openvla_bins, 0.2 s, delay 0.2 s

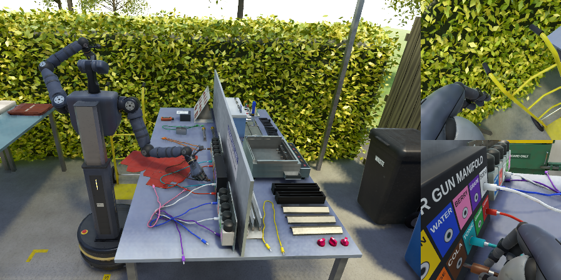R -25 254 1765, 58 71 39, 4 45 -89, 2, tips 16 34 124, 16 57 125, 7 45 62, -10 43 56, -22 42 51. L -919 -581 2165, -4 89 45, 6 45 -89, 96, tips 15 12 123, 21 -106 124, 4 -106 125, -13 -107 122, -28 -104 102. Base. Camera 1081, 4 -89 -45

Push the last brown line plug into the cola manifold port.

128 128 128 128 128 128 0 128 128 128 128 128 128 128 128 128 128 128 128 128 128 128 128 128 128 128 128 128 255 128 128 128 128 128 128 128 128 128 128 128 128 128 128 128 128 128 128
